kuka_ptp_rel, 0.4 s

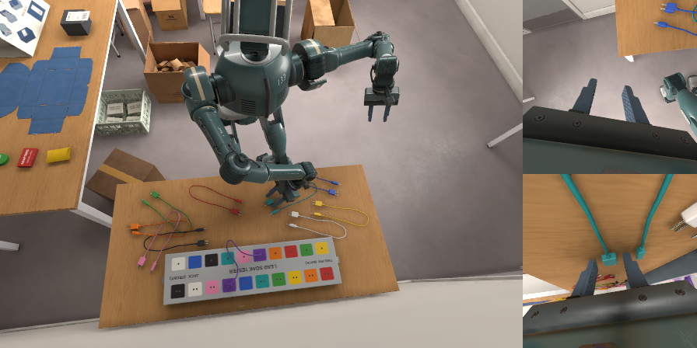R joints 88 -4 -118 82 -95 103 -9, 415 -64 19, 7 -66 -75, 99 10 1, 42. L joints 120 98 -88 136 -89 103 0, 315 398 256, 35 13 -93, -53 -79 -31, 42. Torso joints 306. Base. Camera 697 -267 1045, -37 18 -91, 36 93 4

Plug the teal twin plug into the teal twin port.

R: PTP_REL {A1 -0.47, A2 -0.41, A3 -0.35, A4 -0.71, A5 -0.12, A6 0.07, A7 0.01}
